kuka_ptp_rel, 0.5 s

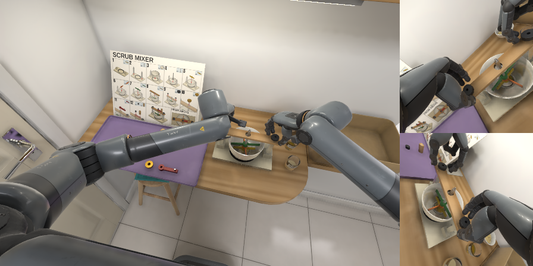R joints 26 51 -40 106 49 -55 9, 584 -170 149, 0 -2 -100, 79 61 -1, 37, tips 16 20 124, 26 74 124, 6 73 125, -13 40 65. L joints 39 30 -56 98 19 -70 55, 594 18 151, -2 0 -100, -98 20 2, 36, tips 17 -21 124, 26 -73 124, 6 -74 125, -13 -40 65. Torso joints 808. Base. Head 11 53. Camera 123 15 715, 59 12 -80, 20 -98 0

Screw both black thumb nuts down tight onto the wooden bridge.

R: PTP_REL {A1 13.09, A2 -2.03, A3 -1.61, A4 -17.14, A5 37.47, A6 -13.59, A7 -57.98}
R: GRIP(25.4)
R: SET_thumb({thumb_x 0.7, thumb_y 7.5, thumb_z 0.0})
R: SET_index({index_x -0.6, index_y -5.5, index_z 0.0})
R: SET_middle({middle_x 0.0, middle_y -7.0, middle_z 0.1})
L: PTP_REL {A1 1.83, A2 -15.58, A3 1.98, A4 -12.75, A5 -13.66, A6 -25.56, A7 33.53}
L: GRIP(25.6)
L: SET_thumb({thumb_x 0.2, thumb_y -6.4, thumb_z 0.0})
L: SET_index({index_x -0.4, index_y 4.9, index_z 0.0})
L: SET_middle({middle_x 0.0, middle_y 7.1, middle_z -0.1})
